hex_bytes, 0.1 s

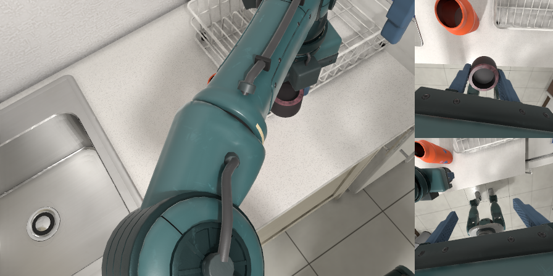R 221 321 303, 0 100 0, 85 0 53, 110. L 73 486 300, 0 100 -1, 93 0 36, 51. Camera 1661, -9 90 43, 100 10 0

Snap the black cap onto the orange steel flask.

8008008008008008000008A476777C7FD8067F68DF
